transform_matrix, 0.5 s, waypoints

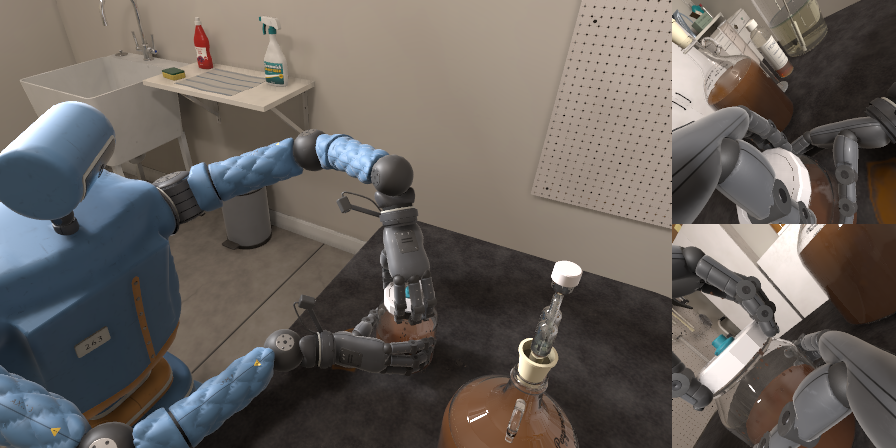R 688 259 76, 23 96 -17, 97 -23 1, 96, tips 17 -6 124, 30 115 119, 6 112 123, -19 112 119. L 683 251 151, 0 1 -100, -70 71 0, 70, tips 19 -1 125, 27 -82 126, 6 -93 125, -17 -93 121. Camera 901 -296 722, -44 69 -57, 85 52 -2
right matrix: 0.031 0.972 0.231 0.688 0.167 -0.233 0.958 0.259 0.985 0.009 -0.170 0.076; gripper: 0.096; thumb: 0.017 -0.006 0.124; index: 0.030 0.115 0.119; middle: 0.006 0.112 0.123; ring: -0.019 0.112 0.119
left matrix: -0.710 -0.704 0.003 0.683 -0.704 0.710 0.007 0.251 -0.007 0.003 -1.000 0.151; gripper: 0.070; thumb: 0.019 -0.001 0.125; index: 0.027 -0.082 0.126; middle: 0.006 -0.093 0.125; ring: -0.017 -0.093 0.121

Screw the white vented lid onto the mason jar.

right matrix: 0.036 0.974 0.225 0.687 0.166 -0.227 0.960 0.260 0.986 0.002 -0.170 0.075; thumb: 0.017 -0.008 0.122; index: 0.030 0.117 0.117; middle: 0.006 0.114 0.122; ring: -0.019 0.113 0.118
left matrix: -0.717 -0.697 0.001 0.685 -0.697 0.717 0.000 0.252 -0.001 0.000 -1.000 0.146; gripper: 0.073; thumb: 0.019 0.001 0.125; index: 0.027 -0.084 0.126; middle: 0.006 -0.095 0.125; ring: -0.017 -0.095 0.121
